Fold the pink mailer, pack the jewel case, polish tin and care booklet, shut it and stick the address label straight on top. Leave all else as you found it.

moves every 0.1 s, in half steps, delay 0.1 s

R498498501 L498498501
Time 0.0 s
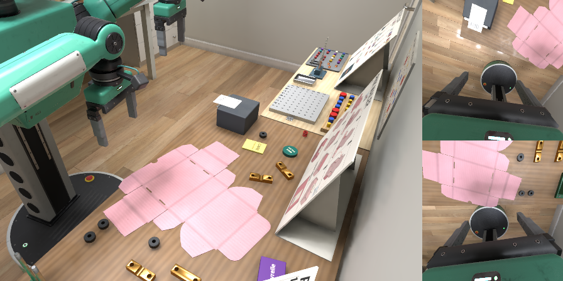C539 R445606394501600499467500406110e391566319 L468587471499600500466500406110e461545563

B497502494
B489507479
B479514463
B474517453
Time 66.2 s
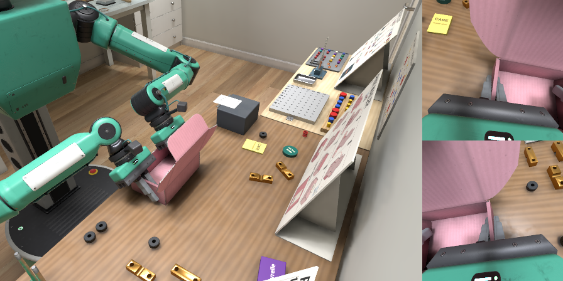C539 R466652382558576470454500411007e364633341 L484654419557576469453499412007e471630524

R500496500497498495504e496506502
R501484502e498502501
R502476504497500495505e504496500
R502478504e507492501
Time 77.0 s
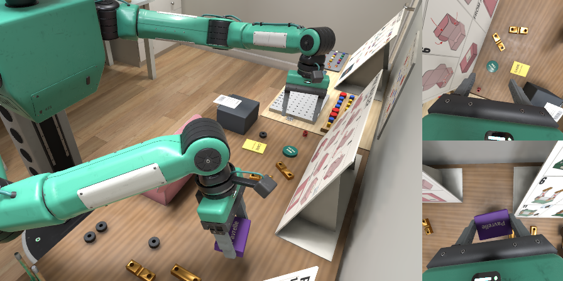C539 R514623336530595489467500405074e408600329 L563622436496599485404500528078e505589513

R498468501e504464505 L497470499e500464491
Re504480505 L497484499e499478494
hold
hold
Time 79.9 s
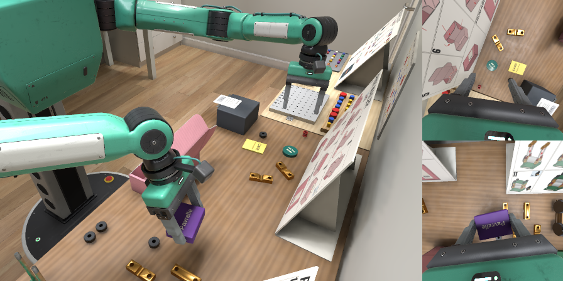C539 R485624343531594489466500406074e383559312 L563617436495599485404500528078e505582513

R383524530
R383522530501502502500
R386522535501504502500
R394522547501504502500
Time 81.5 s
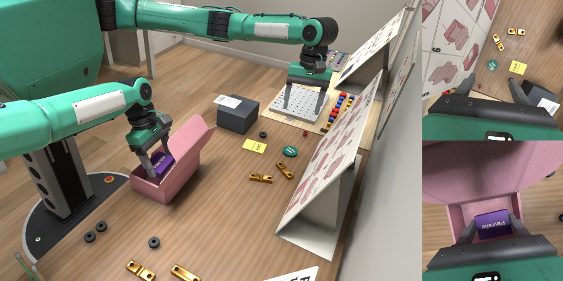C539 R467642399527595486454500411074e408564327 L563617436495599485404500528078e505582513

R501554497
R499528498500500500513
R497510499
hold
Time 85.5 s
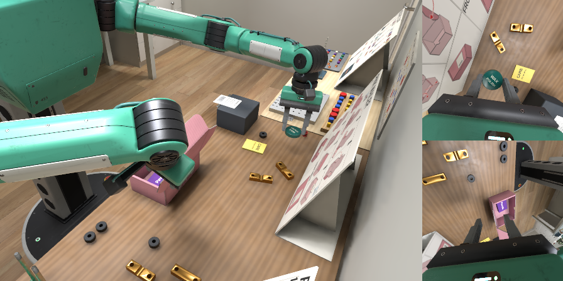C539 R475610361488589545417466545050e390562316 L561635434496599485404500529046e504591514

hold
L496496502
hold
L498496501
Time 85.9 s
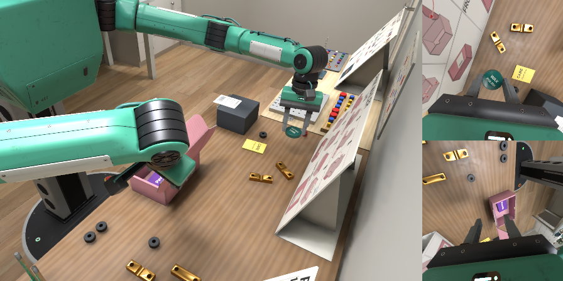C539 R475610361488588545417466545050e390562316 L561635434496599485404500529046e504591514

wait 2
R497498504
L470496508
R498498501 L421496516500502500500
L386494526
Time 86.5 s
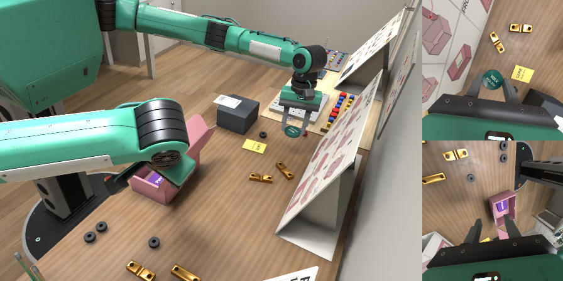C539 R475610362488588545417466545050e390562316 L559635434496599485404500529046e504592516

L376492529498504501500e487518575
L375494527499504503500e488508566
L376496525502504504500
L376496525501504502500
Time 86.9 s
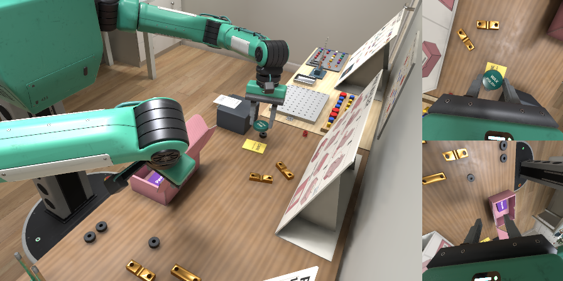C539 R475610362488588545417466545050e390562316 L533634440497599485405502531046e501595534

L376496525499504503500
L375494518499504503500
L374494506501506502500
L379496483501506502500
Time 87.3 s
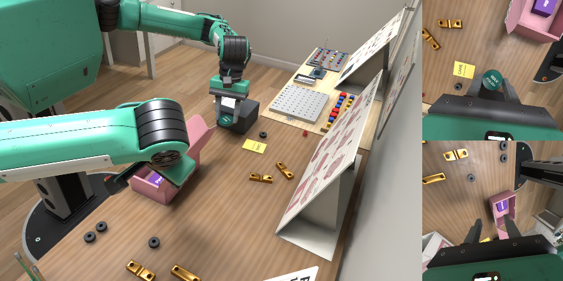C539 R475610362488588545417466545050e391563316 L503633445496599485406501534046e497598544

L384498458501508502500
L395500435501510502500
L411500417500510500500e516514396
L430500401500510500505
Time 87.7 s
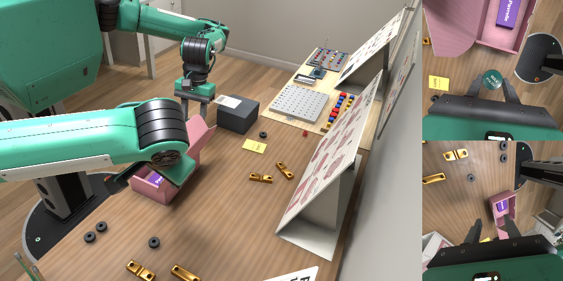C539 R475610362488588545417466545050e391563316 L482633437494599486408500539046e499601534

L448500389500512500500
L468520411498510501500
L488552457
L503576492
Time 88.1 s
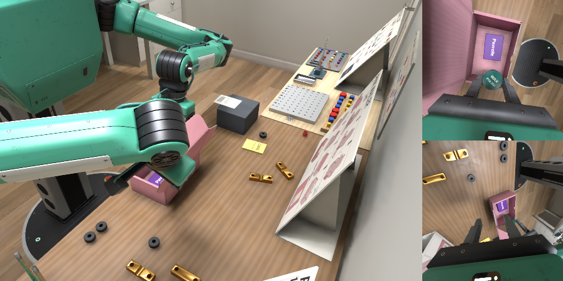C539 R475610361488588545417466545050e391562316 L470637414493599487411500546046e499606508

L508580503
L505568502
R498498501 L501542502
L499518503502502499513
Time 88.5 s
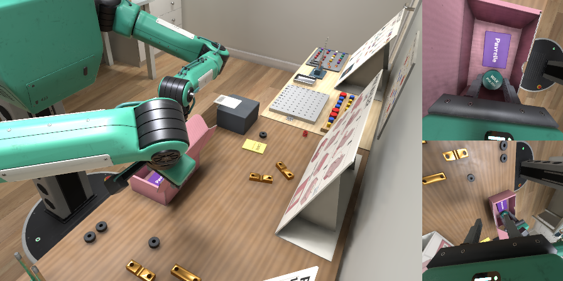C539 R475610361488588545417466545050e390562316 L471652414492599486411500546046e497612511

L499504503
hold
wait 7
L501500502
hold
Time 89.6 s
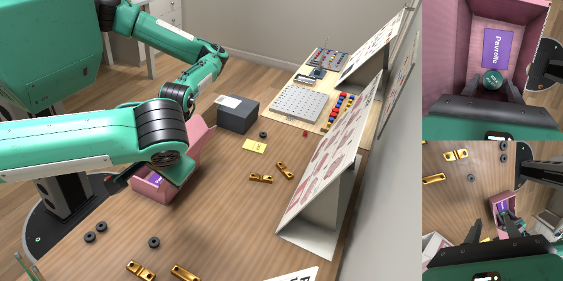C539 R475610361488588545417466545050e391562316 L471654414493599487412500547059e497613511

hold
hold
L496462502
L495426503
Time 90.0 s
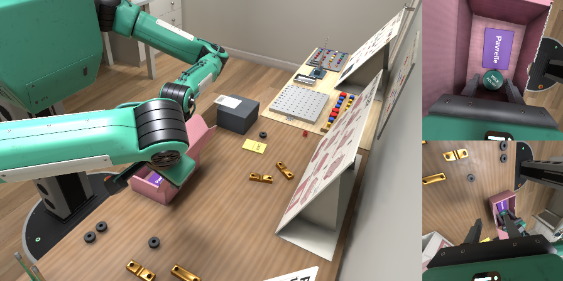C539 R475610361488588545417466545050e391562316 L471651414493599487411500547059e497611510

L495412503
L497420508498494501500
L506446539496466500500
L519474575492436497500e503492583
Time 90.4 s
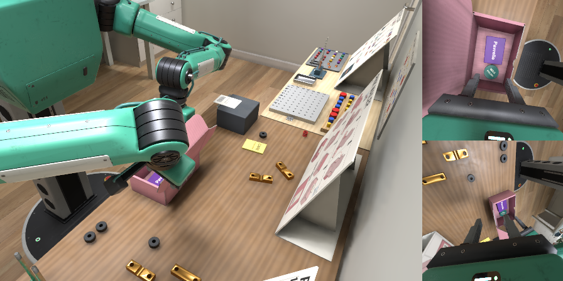C539 R475610361488588545417466545050e391562316 L472635417495599484407501537059e500605512

Re506496504 L529486592492422497500
L540490592492420497500
L564492582492422497500
L590496572493424499503
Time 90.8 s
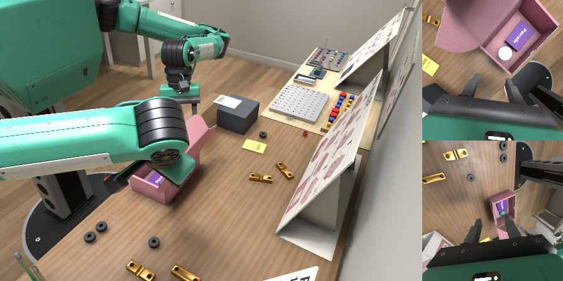C539 R475609362488589545417466545050e390562316 L481633437509597479403504478059e498604535

L611500559493426499500
L621504543492430497511
L626506517494436496500
L625510492495444498507
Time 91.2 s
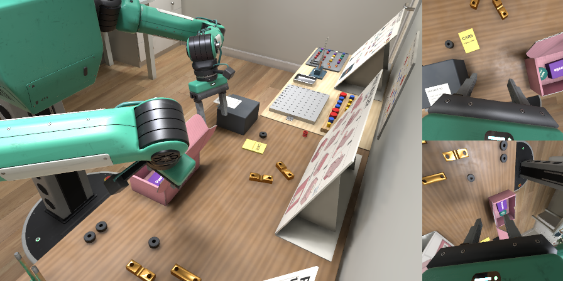C539 R475610362488588545417466545050e390562316 L504633446520596480424502435071e495603546

L617512479496450497500
L601512480496456497500e512502456
L569506486496472497500
L537500493498486496500
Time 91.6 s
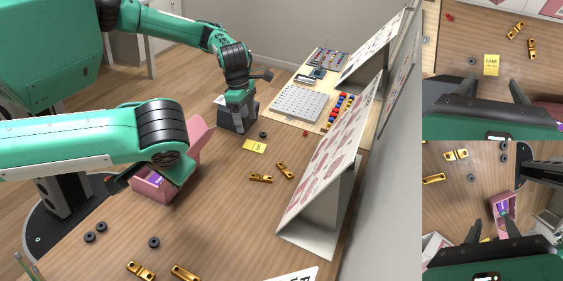C539 R476610361488588545417466545050e391561316 L530636442526595486454500411078e497604539

L513498496498494496500
L501498497499498498500
hold
L497498499
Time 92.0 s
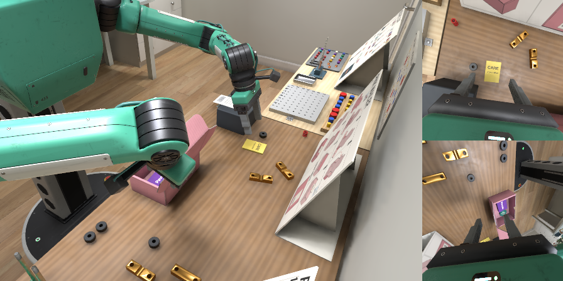C539 R475610362488588545417466545050e390561316 L532636442528595486457500410078e497604538

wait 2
L497498499
hold
L497498499
hold
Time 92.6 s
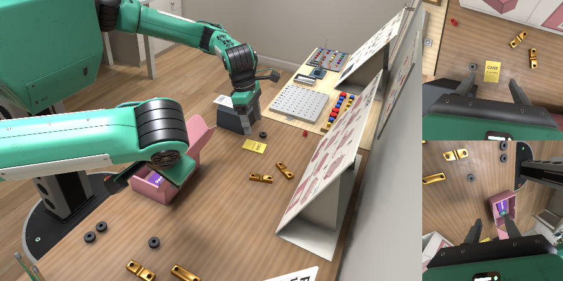C539 R475610362488588545417466545050e390561316 L531636441528595486456500410078e497604538

hold
L507530492500496500495
L517562485500492500490
L514576489
L506572495500498500495
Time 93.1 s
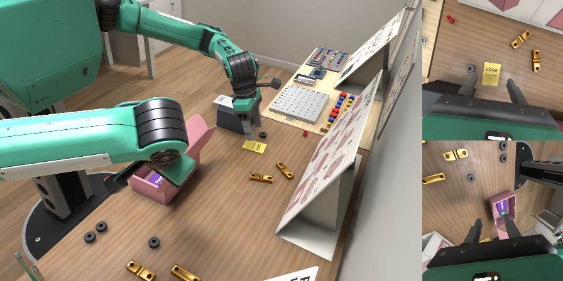C539 R475610362488588545417466545050e390561316 L533643440528595487459500409068e496607536

L500546500499498498500
L498518501499500498480
L498504501
L497502499500500500500
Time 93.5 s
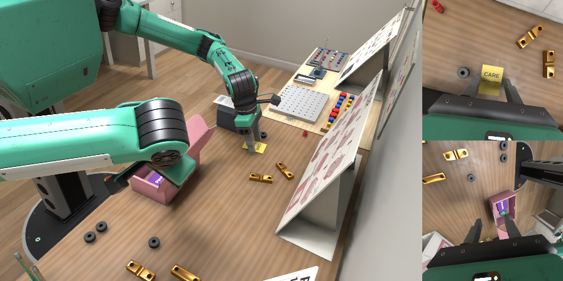C539 R475610362488588545417466545050e390561316 L535654439529595488460500408043e495611535

hold
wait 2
L498496501
L498464501
L498426501e514468493
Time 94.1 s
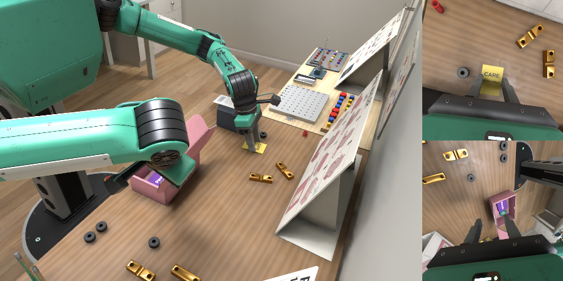C539 R475610362488588545417466545050e390562316 L534653439528595488460500408043e495611535

L497408499e518460491
L498414501
L498448501
L498482501
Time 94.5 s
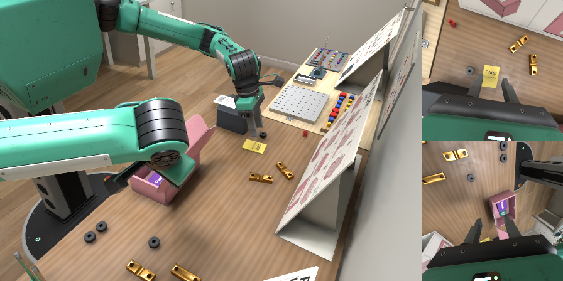C539 R475610362488588545417466545050e390562316 L535635439529595487460500408043e498603534

hold
hold
L500534500500498500520
L500572500500498500523
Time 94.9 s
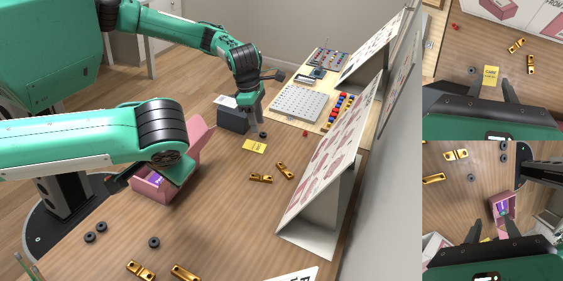C539 R475610362488588545417466545050e390562316 L535636439529595488460500408044e498603534

L498588501500498500500
L499580503499498498497
L498552501
L498522501500500500480
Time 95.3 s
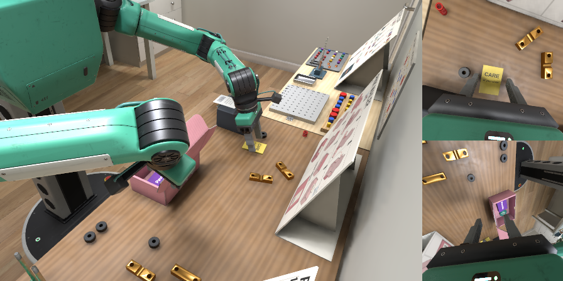C539 R475610362488588545417466545050e390562316 L535654439529595488462500408063e495611535

L498506501
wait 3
L498502501500500500490
hold
hold
L498462501e509482496
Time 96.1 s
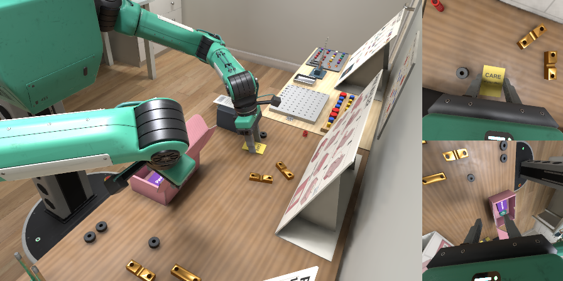C539 R475610362488588545417466545050e391562316 L535655439529595488462500408049e495612535

L498424501e515466495
L498404501
L496412502
L498444501
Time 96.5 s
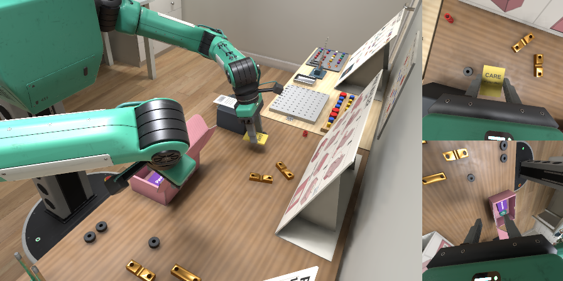C539 R475610362488588545417466545050e390561316 L535642439529595488462500408049e497606534

hold
hold
hold
B499500500
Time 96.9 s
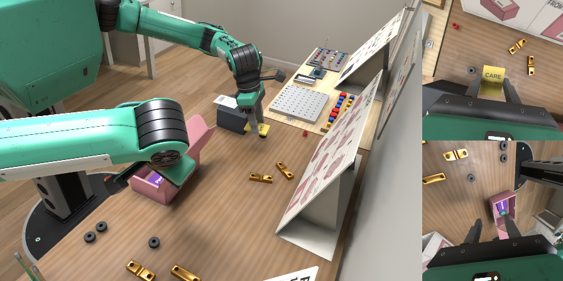C539 R475610362488588545417466545050e390562316 L535635439529595488462500408049e498604534

B490499500
B475498500
B462496500
B457496500
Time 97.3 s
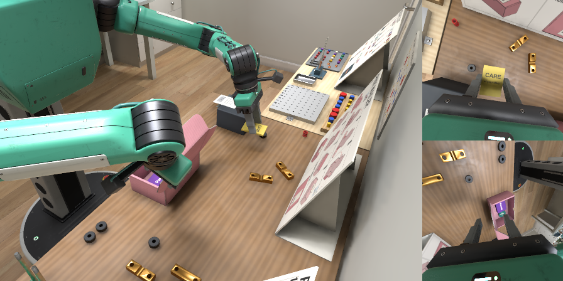C539 R472611363487588545417465545050e386561318 L531636440528595488462500408049e493604536

B461496500
B474497500
B490499501
hold
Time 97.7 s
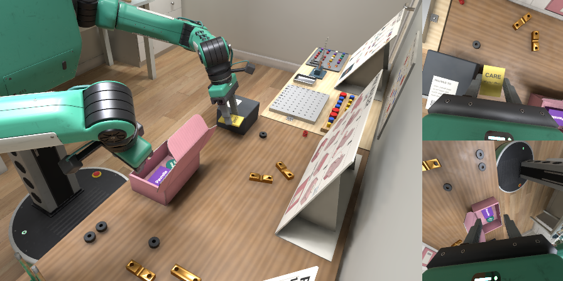C539 R455609370489589545417467545050e371562325 L514634448529595488462500408049e478604542

hold
hold
hold
hold
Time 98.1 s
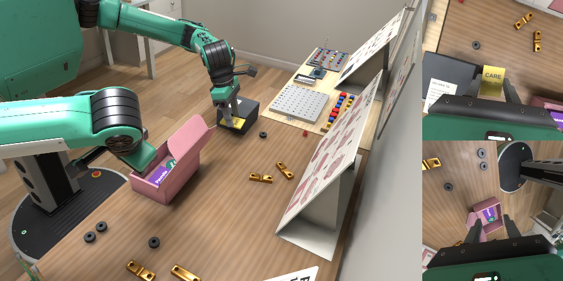C539 R456610370488588545417466545050e371561324 L516635448529595488462500408049e479604542

hold
hold
hold
hold
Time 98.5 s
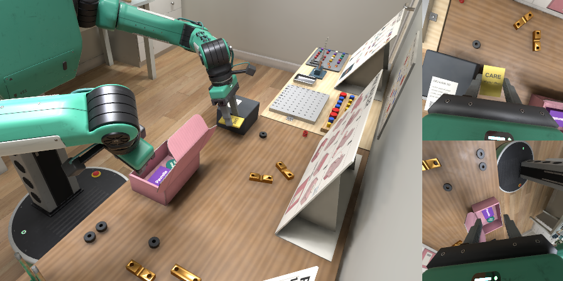C539 R456610370488588545417466545050e371562324 L516635448529595488462500408049e478604542

R514498493 L446490499500502500500
R534498483 L395486493500504500500
R542498482 L381490480500506500500
R541498480 L384494463
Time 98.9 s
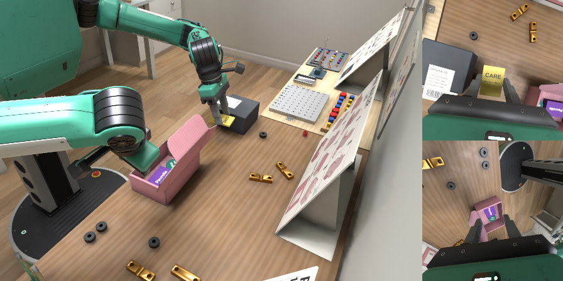C539 R461610368488588545417466545050e377562327 L501634446529595487460500408049e478606542

R541500480 L387496446501504502500
R540498481 L394498433500506500500e511498421
R540498481 L415500417500504500500e515478408
R536498483 L436498400500504500504e507488390
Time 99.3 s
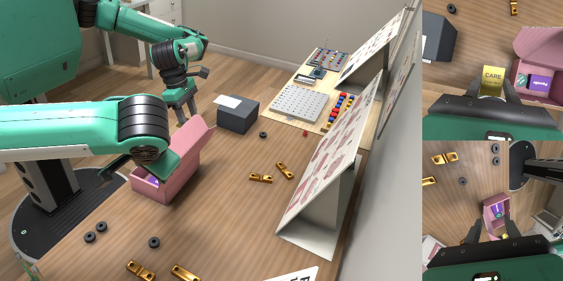C539 R471610363488588545417466544050e385563333 L478633434529595487457500410049e480606525

R522500491 L449500389e494502383
R505500497 L456500386500504500500e485502381
L458498385e479498383
L460502395498504501500e475496397
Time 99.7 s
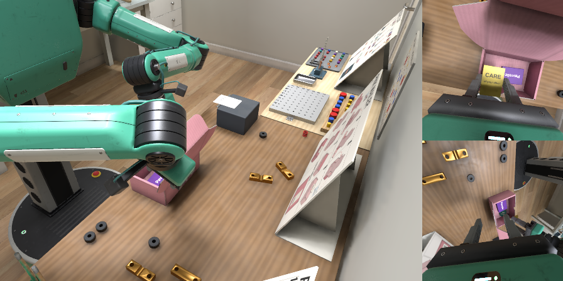C539 R475610361488588545417466544050e388563335 L468634409528595487455501411049e477605499

L479524434
L498546479
L507560501
L508556503
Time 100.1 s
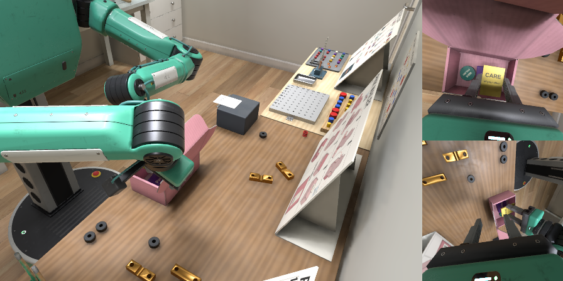C539 R475610361488588545417466544050e388563335 L464639397527595486453500412049e474607491

L503542501
L500524500499500498513
L499510503
hold
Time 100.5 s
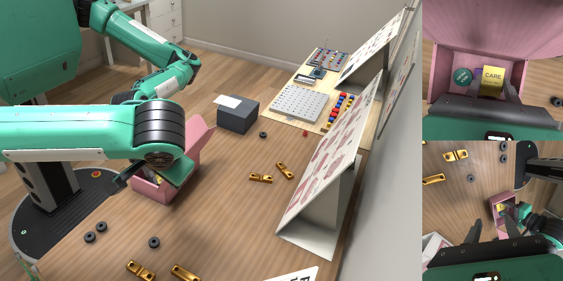C539 R475610361488588545417466545050e388563335 L465649396528595485453500412062e473612493

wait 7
R499498503 L499498503
hold
R499498503
L499498503
hold
L499494503
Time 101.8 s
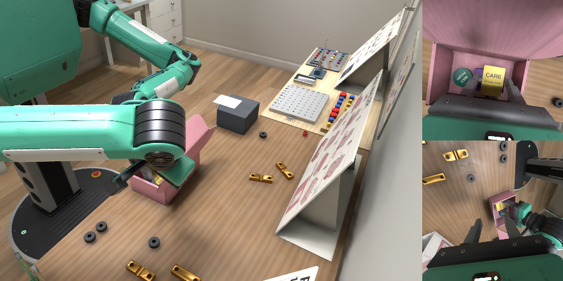C539 R475610361488588545417466545050e388563335 L465649397528595485453500412062e473612494

L499472503
L497448504
L493438503e510468489
L496438511501504502495
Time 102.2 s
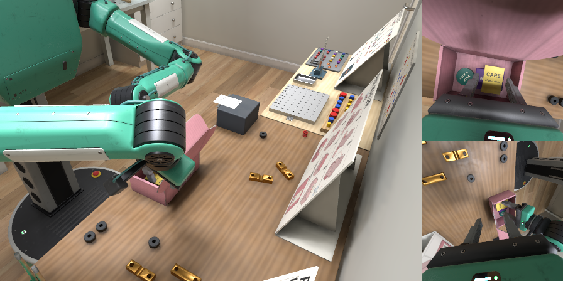C539 R475610362488588545417466545050e388563335 L465644397528595485453500412062e474610493

L514446551498524505500
L533456595494546512495
R501496506 L541460618494558514500
L541458618494562514500
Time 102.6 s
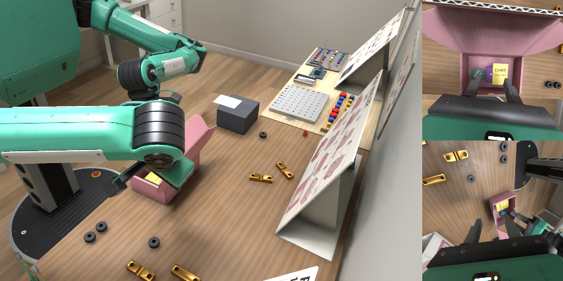C539 R475610361488588545417466545050e388563335 L469631411518596478434495425052e480604514

L544452596494568516500
L551448573494576516500
L557446548493580517500
L560448527494580519497
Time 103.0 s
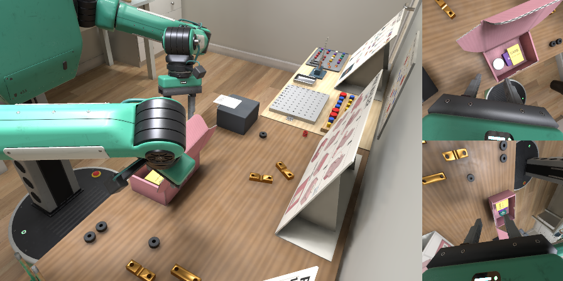C539 R475609362488588545417466545050e388563335 L480620430492595470406483470052e481599534

L566454504494580519500
L574460484493576517500e514462424
L577474461494566514500e514444400
L572488447495552509500e507436390
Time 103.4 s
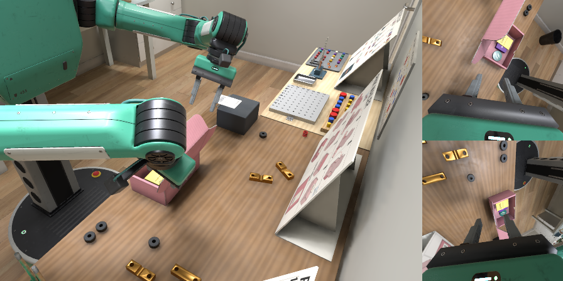C539 R475610362488588545417466545050e388563335 L496611429462590478409469528049e484590520

L549496459497532504500e501448415
L525498479498516501500e499468447
L510498493499508498500e499480474
Le498494487
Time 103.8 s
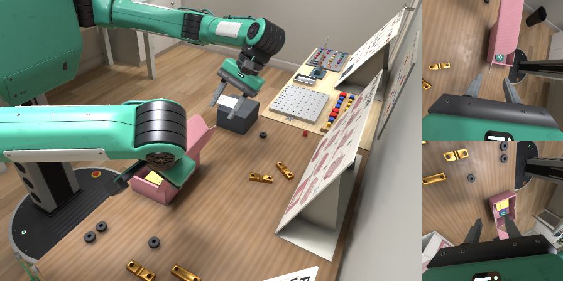C539 R475610362488588545417466545050e388563335 L505610421454587485419465548049e484582508

hold
L498500501
hold
hold
